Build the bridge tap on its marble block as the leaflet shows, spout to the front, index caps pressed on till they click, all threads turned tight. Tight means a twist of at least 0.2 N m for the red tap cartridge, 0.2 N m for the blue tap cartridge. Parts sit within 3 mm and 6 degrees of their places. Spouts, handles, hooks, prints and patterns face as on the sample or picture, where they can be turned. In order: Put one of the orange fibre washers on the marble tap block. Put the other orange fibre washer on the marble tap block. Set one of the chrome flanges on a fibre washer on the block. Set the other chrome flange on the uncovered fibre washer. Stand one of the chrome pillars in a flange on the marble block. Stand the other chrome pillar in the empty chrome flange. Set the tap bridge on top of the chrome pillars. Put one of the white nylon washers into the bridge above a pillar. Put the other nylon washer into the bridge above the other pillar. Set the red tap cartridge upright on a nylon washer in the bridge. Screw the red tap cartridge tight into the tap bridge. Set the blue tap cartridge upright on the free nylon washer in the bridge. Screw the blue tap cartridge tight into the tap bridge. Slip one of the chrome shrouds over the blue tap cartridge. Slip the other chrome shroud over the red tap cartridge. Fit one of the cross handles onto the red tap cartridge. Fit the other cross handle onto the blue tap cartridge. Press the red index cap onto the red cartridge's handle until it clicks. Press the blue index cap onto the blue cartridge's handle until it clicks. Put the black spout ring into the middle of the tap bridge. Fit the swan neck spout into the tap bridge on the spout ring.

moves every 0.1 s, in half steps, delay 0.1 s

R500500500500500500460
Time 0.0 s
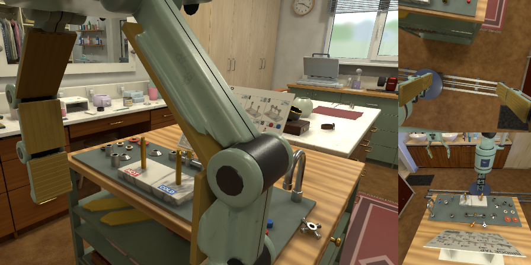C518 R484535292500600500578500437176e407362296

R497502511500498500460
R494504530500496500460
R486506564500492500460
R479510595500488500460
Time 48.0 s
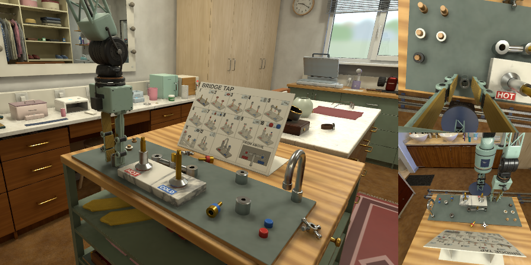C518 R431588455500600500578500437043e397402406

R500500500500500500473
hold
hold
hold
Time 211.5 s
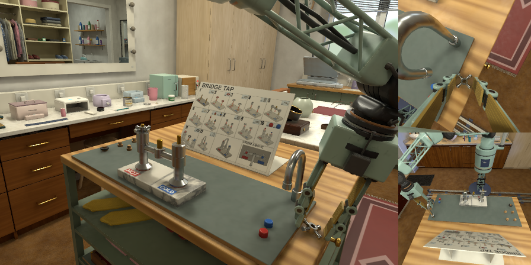C518 R569592378483597515590521462047e476469339

hold
hold
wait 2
R500482500
R500460500
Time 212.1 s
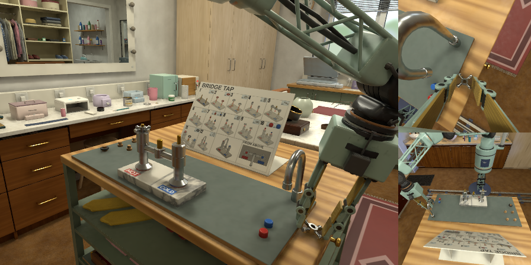C518 R569592378483597515590521462045e476469339

R500424500
R500400500
R497380500
R492380503499498501500
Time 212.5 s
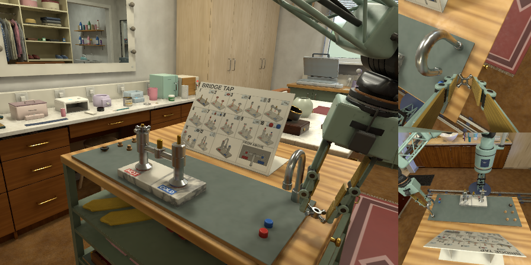C518 R569578378484598515590521462045e474459338

R476384511499494501500
R460392520499490499500
R440412529497486497500
R425434536496484496500
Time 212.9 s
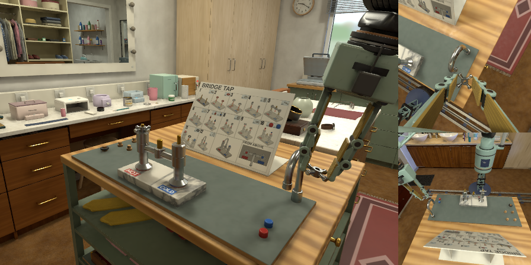C518 R565553380485598514592519465045e467440339

R411458542494482495500
R398472547494480495500
R390486553496480496500
R390494553496482496500
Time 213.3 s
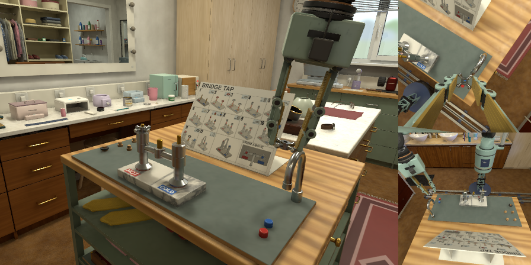C518 R546543388489599510596513477045e452415345

R391498551496482496500
R390498553496480496500
R390498553496480496500
R390498553496482496500
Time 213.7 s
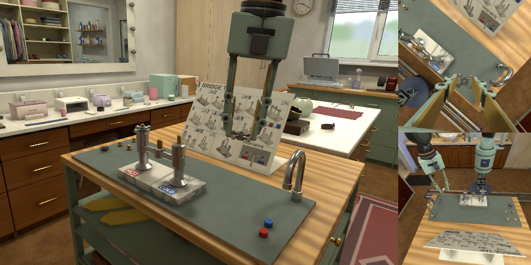C518 R523543399494600506599507490045e436397352

R391498551496482496500
R394500551497482497500
R404502547497484497500
R422504536497486500500
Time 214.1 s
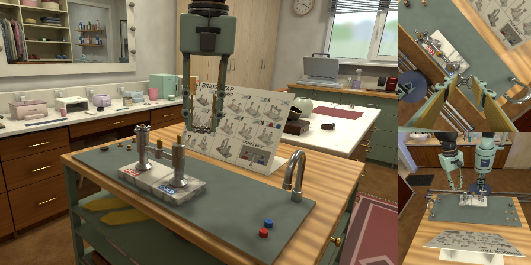C518 R500543410499600503600501504045e420386360

R448512523499492501500
R479520511500496503500
R497516503
R503508500
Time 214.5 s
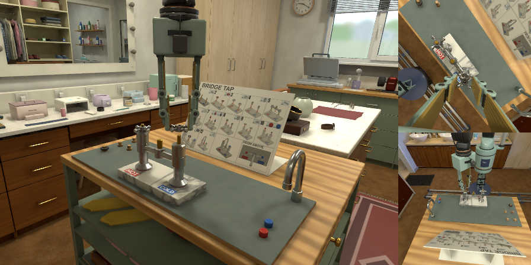C518 R488545415501600501599499511045e414383364

hold
hold
R499504499
R499510499499500499500
